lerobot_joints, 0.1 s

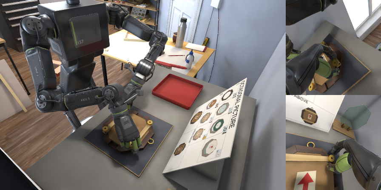R joints 42 20 -35 87 12 -87 47, 599 -182 55, 0 1 -100, 96 -29 0, 36, tips 15 21 124, 24 72 126, 6 72 125, -10 41 65, -22 39 60. L joints 70 19 -84 88 90 -56 -33, 437 -61 56, 0 0 -100, 8 100 1, 35, tips 15 -22 124, 24 -71 125, 6 -72 125, -10 -40 66, -21 -39 60. Torso joints 462. Base. Camera 876 -457 632, -50 59 -64, 75 67 4
{"right_j1.pos": 42.1, "right_j2.pos": 19.6, "right_j3.pos": -35.1, "right_j4.pos": 87.4, "right_j5.pos": 11.5, "right_j6.pos": -86.7, "right_j7.pos": 46.8, "right_grip.pos": 37, "right_thumb_x.pos": 15.0, "right_thumb_y.pos": 21.4, "right_thumb_z.pos": 124.2, "right_index_x.pos": 24.2, "right_index_y.pos": 72.3, "right_index_z.pos": 125.5, "right_middle_x.pos": 6.1, "right_middle_y.pos": 72.0, "right_middle_z.pos": 125.3, "right_ring_x.pos": -10.1, "right_ring_y.pos": 40.8, "right_ring_z.pos": 65.4, "right_little_x.pos": -21.6, "right_little_y.pos": 39.3, "right_little_z.pos": 59.5, "left_j1.pos": 70.0, "left_j2.pos": 19.2, "left_j3.pos": -84.1, "left_j4.pos": 87.7, "left_j5.pos": 89.9, "left_j6.pos": -56.1, "left_j7.pos": -32.9, "left_grip.pos": 37, "left_thumb_x.pos": 15.2, "left_thumb_y.pos": -21.5, "left_thumb_z.pos": 124.3, "left_index_x.pos": 23.9, "left_index_y.pos": -71.3, "left_index_z.pos": 125.0, "left_middle_x.pos": 6.5, "left_middle_y.pos": -71.9, "left_middle_z.pos": 125.3, "left_ring_x.pos": -9.9, "left_ring_y.pos": -40.3, "left_ring_z.pos": 66.1, "left_little_x.pos": -21.4, "left_little_y.pos": -38.8, "left_little_z.pos": 59.9, "t1.pos": 462.3, "forward.pos": 0.0, "left.pos": 0.0, "turn_left.pos": 0.0}

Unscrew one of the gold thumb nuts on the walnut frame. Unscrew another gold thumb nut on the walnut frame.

{"right_j1.pos": 44.1, "right_j2.pos": 12.3, "right_j3.pos": -35.1, "right_j4.pos": 81.2, "right_j5.pos": -1.0, "right_j6.pos": -97.5, "right_j7.pos": 63.8, "right_grip.pos": 37, "right_thumb_x.pos": 15.4, "right_thumb_y.pos": 21.0, "right_thumb_z.pos": 124.4, "right_index_x.pos": 24.2, "right_index_y.pos": 72.3, "right_index_z.pos": 125.5, "right_middle_x.pos": 6.1, "right_middle_y.pos": 71.8, "right_middle_z.pos": 125.2, "right_ring_x.pos": -10.1, "right_ring_y.pos": 40.8, "right_ring_z.pos": 65.5, "right_little_x.pos": -21.4, "right_little_y.pos": 39.3, "right_little_z.pos": 59.6, "left_j1.pos": 70.0, "left_j2.pos": 12.4, "left_j3.pos": -81.4, "left_j4.pos": 74.3, "left_j5.pos": 102.5, "left_j6.pos": -70.2, "left_j7.pos": -64.2, "left_grip.pos": 36, "left_thumb_x.pos": 15.0, "left_thumb_y.pos": -21.7, "left_thumb_z.pos": 124.3, "left_index_x.pos": 23.9, "left_index_y.pos": -71.0, "left_index_z.pos": 125.0, "left_middle_x.pos": 6.5, "left_middle_y.pos": -71.9, "left_middle_z.pos": 125.3, "left_ring_x.pos": -10.0, "left_ring_y.pos": -40.4, "left_ring_z.pos": 66.0, "left_little_x.pos": -21.2, "left_little_y.pos": -38.7, "left_little_z.pos": 60.0, "t1.pos": 462.3, "forward.pos": -0.2, "left.pos": -0.1, "turn_left.pos": 0.0}
